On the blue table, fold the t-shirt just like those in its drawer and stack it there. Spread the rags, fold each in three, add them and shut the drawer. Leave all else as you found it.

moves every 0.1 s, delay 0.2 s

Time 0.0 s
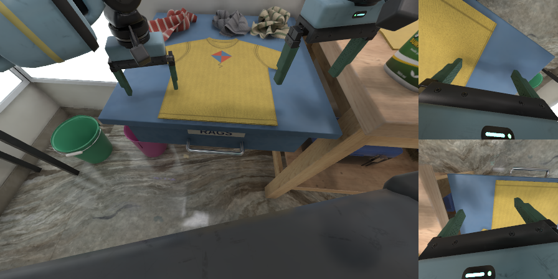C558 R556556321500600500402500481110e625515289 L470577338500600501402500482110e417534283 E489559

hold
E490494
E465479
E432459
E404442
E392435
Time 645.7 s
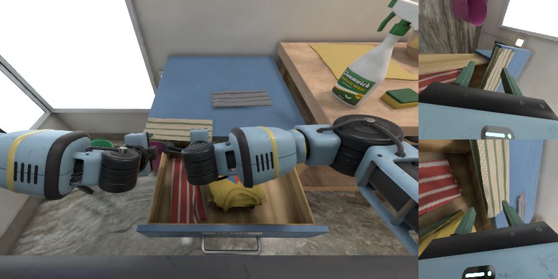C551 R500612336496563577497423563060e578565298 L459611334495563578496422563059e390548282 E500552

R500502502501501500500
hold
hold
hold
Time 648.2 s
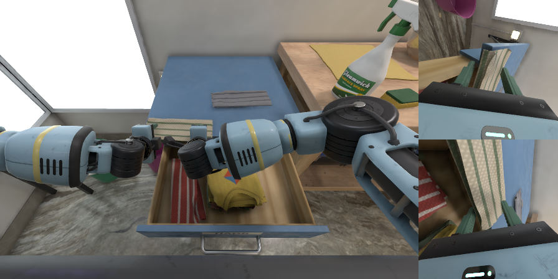C551 R500615346500558582500418558056e572557301 L459614347500557582500418557058e392550283 E500552

R500496498500500500492 L500496498501500500490
R500496498 L500496498
R500497498500500500492 L500497499500500500490
R500498499 L500499498500500500494
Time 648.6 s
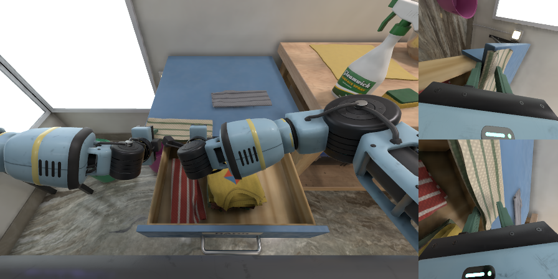C551 R500614345500558582500418558036e572556301 L459614346500558582500418558029e392550283 E500552

R500498499500500500492 L500497500500500500494
R501498498 L500499498500500500493
R501497498500500500490 L500498498500500500492
R500500498500500500490 Le500496501
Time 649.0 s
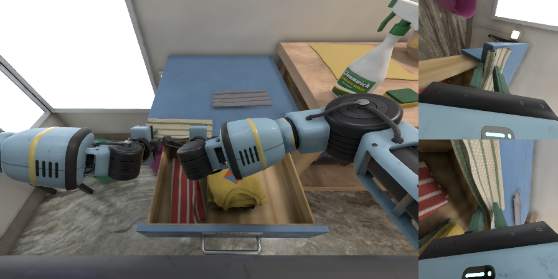C551 R500613344500558582500418558020e572555301 L459614345500558582501418558015e391550283 E500552

R500500499500500500494 L500498499500500500494
R499501498500500500500 L500498499500500500494
R500500498500500500494 L499499500
R500501498500500500494
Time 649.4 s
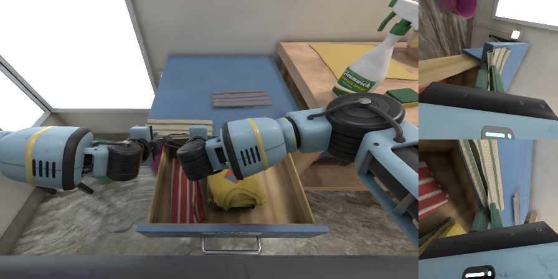C551 R500612344500558582500418558011e573555301 L459612344500558582501418558005e391548283 E500552

R500501498500500500495 L500501498
hold
hold
hold
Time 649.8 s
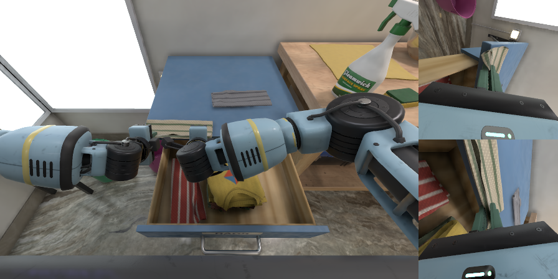C551 R500612343500558582500418558011e572555301 L459611344500557582501418557003e391548283 E500552

hold
hold
R500500501500500500510
R500500501500500500505
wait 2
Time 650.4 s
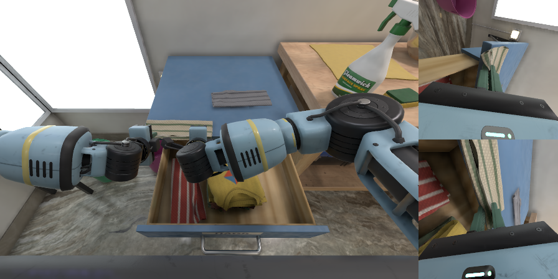C551 R500612343500558582500418558016e572555301 L459611344500557582501418557003e391548283 E500552

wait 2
R500499500
R500497500
R500496500500500500496
R500496500
R500498500500500500493
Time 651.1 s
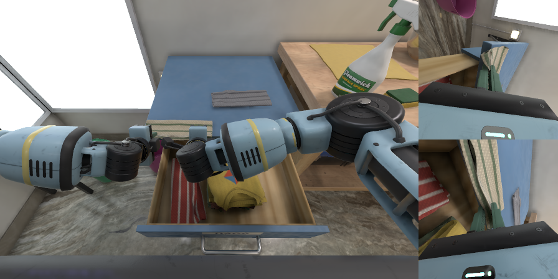C551 R500612343500558582500418558016e573555301 L459611344500557582501418557003e391548283 E500552

R500501499500500500493
R500502498500500500494
R500502498500500500495
R500501499500500500495
